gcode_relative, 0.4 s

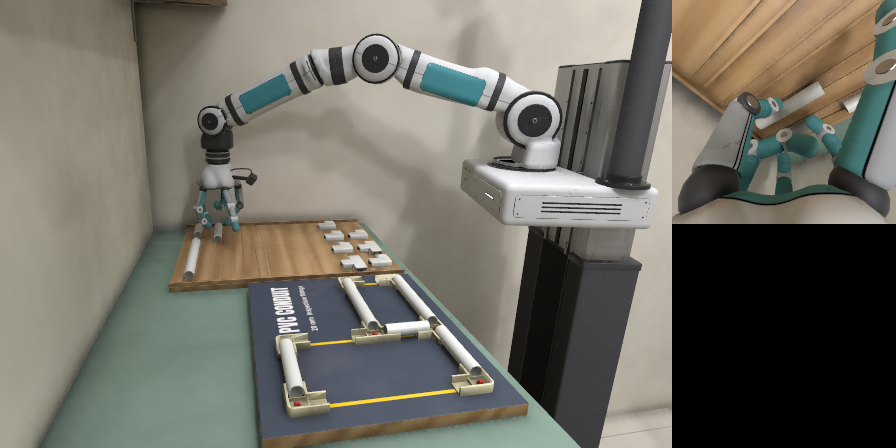R 772 -92 53, 0 0 -100, 97 23 0, 45, tips 0 -16 147, 111 -36 130, 22 30 146, -22 30 147, 20 6 93. Base. Camera 468 1035 387, 1 -96 -28, -100 -1 3

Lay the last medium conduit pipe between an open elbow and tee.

G91 G1 X1.4 Y-0.5 Z-20.8 A0.0 B0.0 C0.0 S44.8
